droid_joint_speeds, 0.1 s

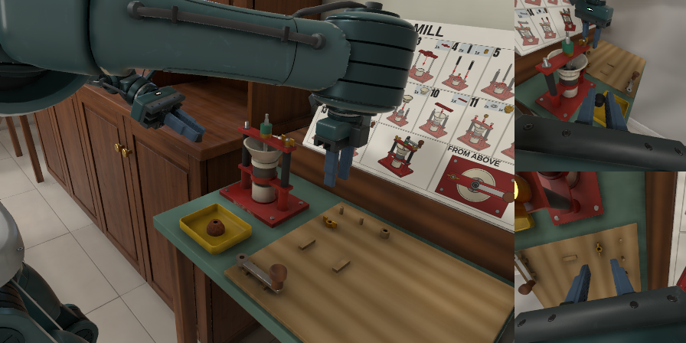R joints 80 45 -94 79 -95 79 -52, 530 -293 124, -1 -2 -100, 100 -6 -1, 34. L joints 47 42 -77 121 -130 26 6, 386 -39 179, 28 -86 -42, -95 -32 1, 17. Torso joints 460. Base. Camera -46 -604 466, 66 59 -47, 68 -73 3

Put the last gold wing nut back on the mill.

[-0.28, -0.11, -0.06, -0.20, -0.12, -0.30, -0.04, 0.69, 0.00, 0.01, 0.00, 0.00, 0.00, -0.01, 0.00, 1.00, 0.001, 0.000, 0.000, 0.00]
